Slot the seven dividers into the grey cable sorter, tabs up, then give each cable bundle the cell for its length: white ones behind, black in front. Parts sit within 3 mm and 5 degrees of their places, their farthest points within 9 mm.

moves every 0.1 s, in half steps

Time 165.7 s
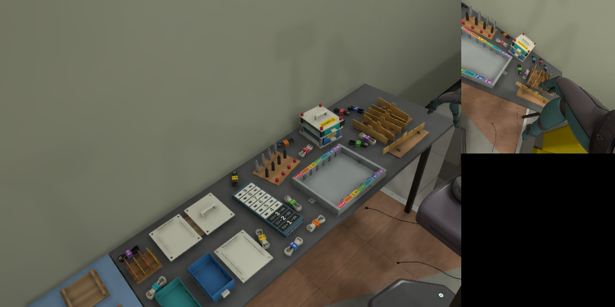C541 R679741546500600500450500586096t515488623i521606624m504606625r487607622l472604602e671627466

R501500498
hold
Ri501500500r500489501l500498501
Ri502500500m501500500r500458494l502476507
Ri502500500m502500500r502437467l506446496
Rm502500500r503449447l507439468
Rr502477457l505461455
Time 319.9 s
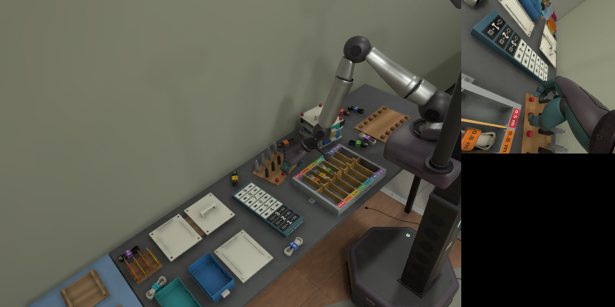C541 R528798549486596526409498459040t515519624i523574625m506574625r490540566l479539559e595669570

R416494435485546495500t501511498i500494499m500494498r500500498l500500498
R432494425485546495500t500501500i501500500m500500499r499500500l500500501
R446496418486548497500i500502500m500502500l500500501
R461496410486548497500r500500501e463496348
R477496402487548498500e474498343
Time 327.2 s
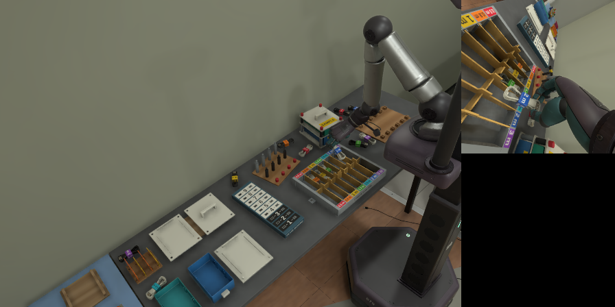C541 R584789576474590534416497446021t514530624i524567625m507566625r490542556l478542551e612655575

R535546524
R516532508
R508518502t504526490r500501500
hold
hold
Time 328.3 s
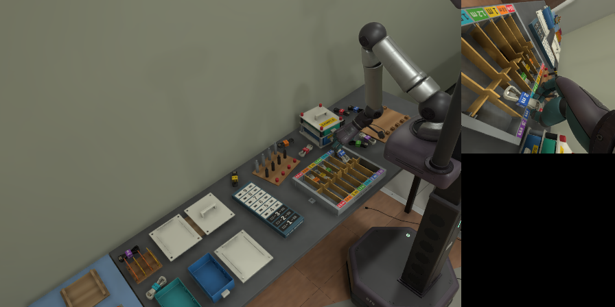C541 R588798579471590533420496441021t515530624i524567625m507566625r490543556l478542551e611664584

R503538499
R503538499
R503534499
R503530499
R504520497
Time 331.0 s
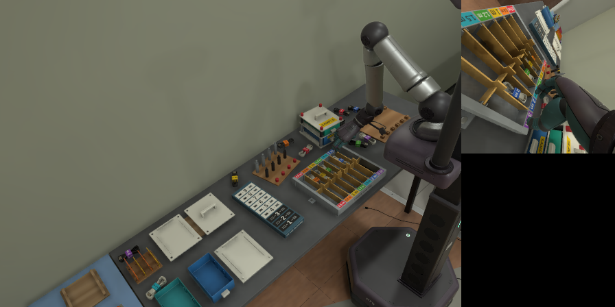C541 R593799585476593526419495442050t515514625i524580625m506578626r490540566l479539559e616664587

R604490606477502478500t500502500i500495500m500496500e539494521
R609496609476502477500t500502500i500496500e525512526
R611498610476502477500m500498499
R610500607476502477500t501511498i499494499m500494498r500500498l500501499
R606506603476500477500t500504499i500498499m500498499r500500499l500501500
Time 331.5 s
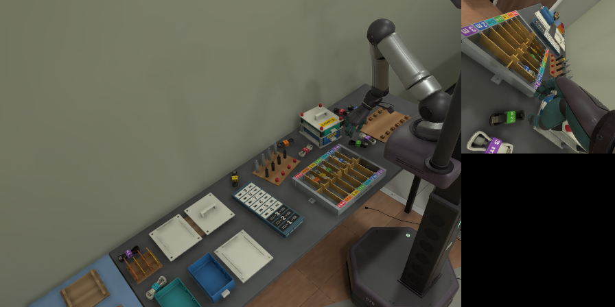C541 R614798606489599511417497444036t515521624i524572625m506572625r490540566l479539559e622666592

R598512596477500478500t499500500i500501500m500501501r500500501l500500501
R574522572484500483500t499496501m500503501r500500501
R549528546
R525524521495500496500t500499500
hold
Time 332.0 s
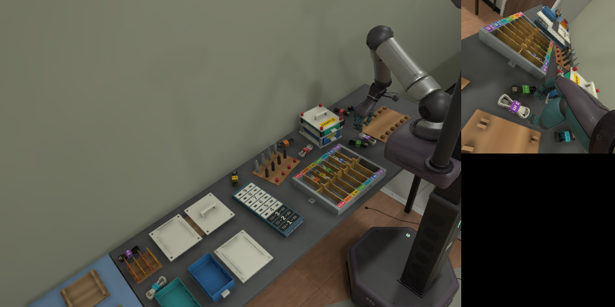C541 R628802619499600501417500444037t515521624i524573625m506573625r490540566l478539560e624676599

hold
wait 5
R499500497
hold
hold
R498514499t500503500i500499500m500499500
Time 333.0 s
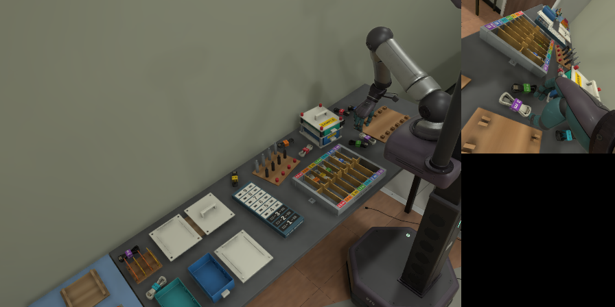C541 R628803619500600500417500444037t515521624i524573625m506573625r490540566l478539560e624677599

R500530500499500497500t501512498i500495499m500495498r500500498l501500498
R500542500t501505500i500498500m500498500r500500499l501500499
R501548498t501514497i499493499m500493498r500501498l500500498
R501544498t500501500i500499500m500499500r500500501l500500501
R501538498t499494501i500501501m500501501
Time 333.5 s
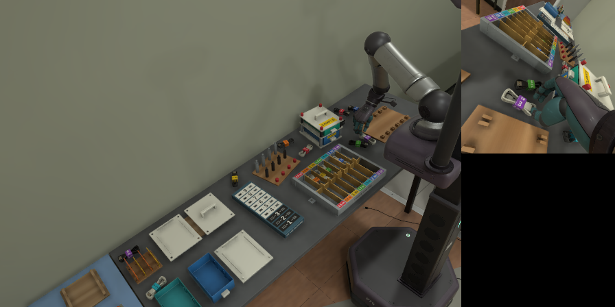C541 R628811619501600500417500444020t516532623i523567625m506568624r490540565l479539559e624683602

R501532498
R501526498
R501518498
hold
hold
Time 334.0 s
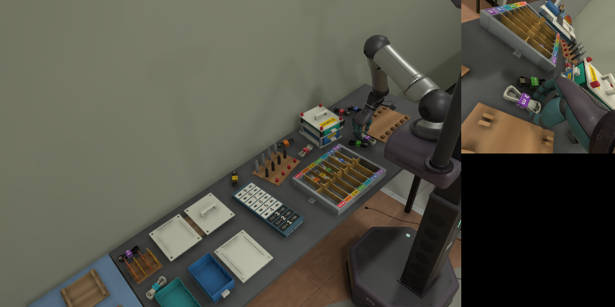C541 R628815619501600500417501444031t515524624i523570626m506570625r490540566l479539560e624687603

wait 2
Rt500506500i500494500m500495500
hold
Ri500493500m500495500
Rt501502499i500498499m500499499
Rt501512497i499493498m500495498r500500499l500500499
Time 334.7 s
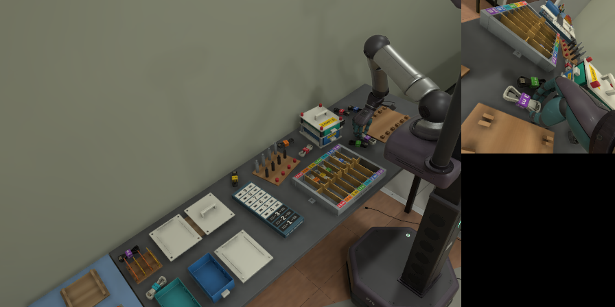C541 R628815619501600500417501444025t515526625i524566626m506566625r490540566l479539560e624687603

Rt503523493i499489496m499491496r500500497l500500497
Rt503529489i498485495m499487495l501500497
Rt503528490r500500497
R500490500i498484495r500500497l501501497
R500474500t504527490m500487495
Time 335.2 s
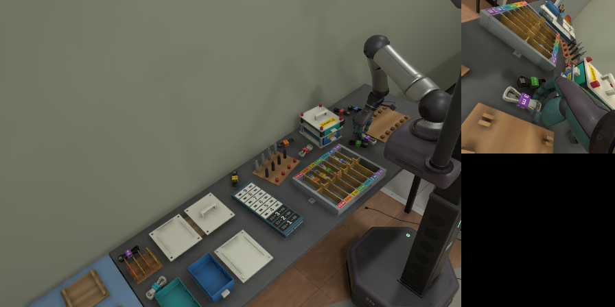C541 R628815619501600500417500444021t514529624i524565626m506565625r490540561l479540555e624687603

R501448498r500500497
R501418498r500501497l500500498
R493400488503500504500
R476394468507500508500m499488495r500501498l500500498
R454408444516498512500
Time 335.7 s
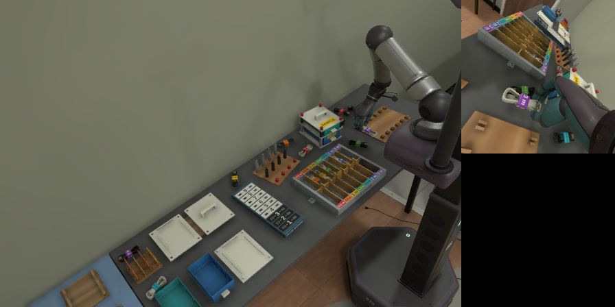C541 R626799617498600502417500444021t514529624i525565626m506565625r490541558l479540552e623674598

R434430421523498518500
R419452405525496521500t505528490r499501499l500501499
R413466395528496525500
R411472395528496525500
R410476392530496526500r500501499l500501499
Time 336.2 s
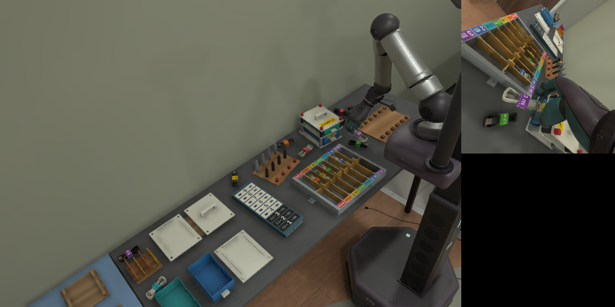C541 R609790600483596520419498442021t514529624i525565626m506565625r490542557l478541551e623658586

R416492399528496525500
R427516409525496521500
R447534432519496516500
R471542459
R487534480
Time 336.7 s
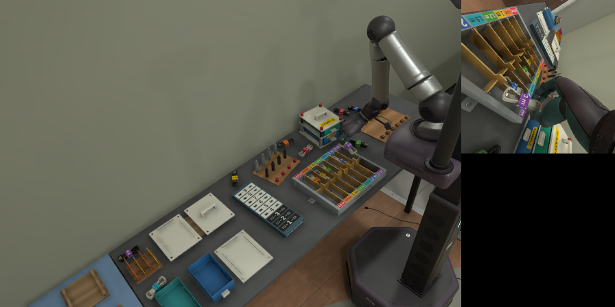C541 R596794586472590533420497440021t514529624i525565626m506565625r490542556l478542551e619659585

hold
hold
hold
R503500499
Rt505528489i496484494r500501500
hold
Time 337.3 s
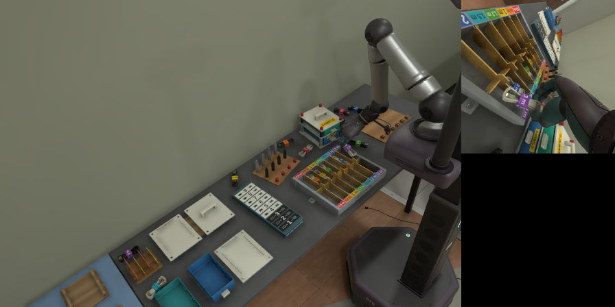C541 R596796586471590533420497439021t515529624i524565626m506565625r490543556l478542551e618662587

hold
hold
hold
R503502499499504502500
R503506499498506504500
